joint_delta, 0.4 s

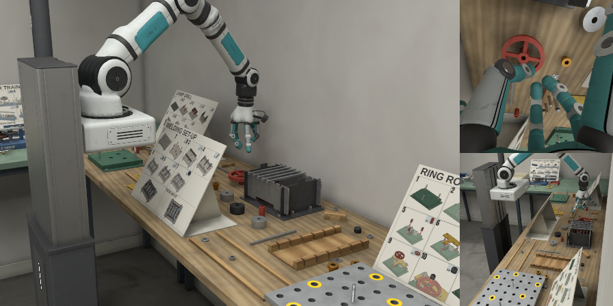R joints -14 46 91 2 44 -126, 619 149 168, -4 2 -100, -75 66 4, 15, tips 0 -16 146, 110 -36 131, 9 13 147, -9 12 146, -113 -37 129. Torso joints 865. Base. Camera -382 -1400 654, 50 82 -27, 86 -52 1

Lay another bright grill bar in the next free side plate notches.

R425555396488545409501t500500500i503499497m500500500r500500500l501500500 B500500500
